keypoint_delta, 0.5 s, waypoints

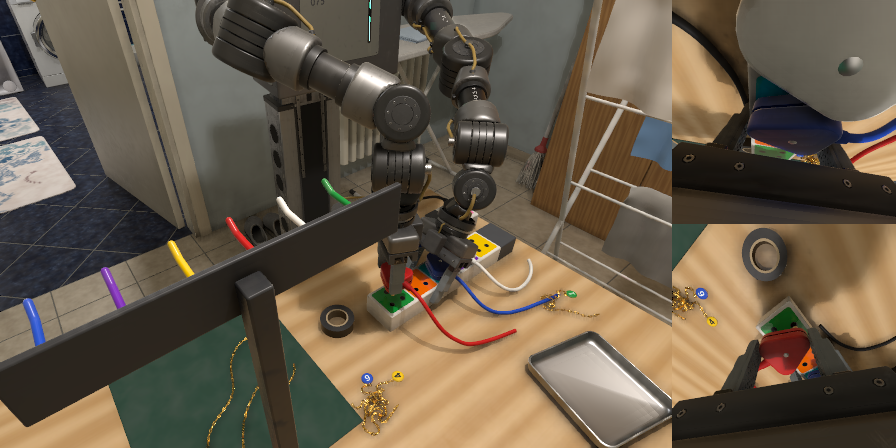R 83 515 528, 0 100 -1, -20 1 98, 57. L 152 591 574, -41 86 -30, 60 0 -80, 68. Camera 618, -1 61 79, 100 2 0

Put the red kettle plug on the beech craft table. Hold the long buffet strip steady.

R501485498499500511502499493 L501499500495501508505500493
